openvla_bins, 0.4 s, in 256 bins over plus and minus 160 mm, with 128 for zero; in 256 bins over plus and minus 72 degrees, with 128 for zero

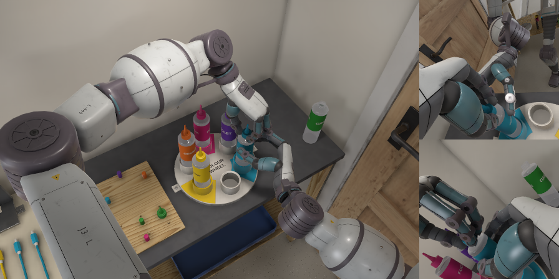R 112 15 1003, -77 -36 52, 61 -64 46, 39, tips 22 29 153, 34 89 154, 9 88 154. L 99 -21 964, 3 59 81, -89 -36 29, 16, tips 22 -40 153, 34 -74 154, 9 -77 155. Base. Camera 1757, -1 -59 -81

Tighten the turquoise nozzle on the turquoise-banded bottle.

128 128 128 128 128 128 52 128 128 128 128 128 128 128 128 128 127 127 129 129 168 182 0 127 127 128 128 128 128 128 128 128 128 128 128
